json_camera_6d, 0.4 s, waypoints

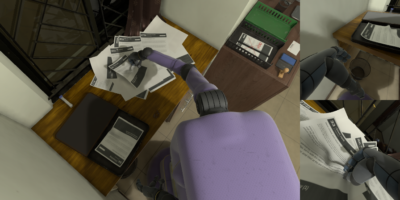R -113 -251 1304, -6 40 91, -80 -57 20, 0, tips 17 25 105, 26 40 106, 7 40 106. L -11 430 1017, 3 -22 98, 95 -29 -9, 83, tips 17 11 104, 26 -92 107, 7 -92 107. Camera 1124, 6 -40 -92
{"right": {"position": [-0.113, -0.251, 1.304], "rotation": [-0.601, 0.716, -0.356, -0.797, -0.572, 0.197], "gripper": 0.000, "thumb": [0.017, 0.025, 0.105], "index": [0.026, 0.040, 0.106], "middle": [0.007, 0.040, 0.106]}, "left": {"position": [-0.011, 0.430, 1.017], "rotation": [-0.299, -0.933, -0.199, 0.954, -0.286, -0.093], "gripper": 0.083, "thumb": [0.017, 0.011, 0.104], "index": [0.026, -0.092, 0.107], "middle": [0.007, -0.092, 0.107]}}

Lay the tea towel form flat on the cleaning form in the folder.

{"right": {"position": [-0.121, -0.256, 1.224], "rotation": [-0.468, 0.797, -0.382, -0.881, -0.451, 0.140], "gripper": 0.000, "thumb": [0.018, 0.033, 0.103], "index": [0.026, 0.036, 0.104], "middle": [0.007, 0.038, 0.105]}, "left": {"position": [-0.010, 0.430, 1.017], "rotation": [-0.299, -0.933, -0.200, 0.954, -0.286, -0.093], "gripper": 0.083, "thumb": [0.017, 0.011, 0.104], "index": [0.026, -0.092, 0.107], "middle": [0.007, -0.092, 0.107]}}
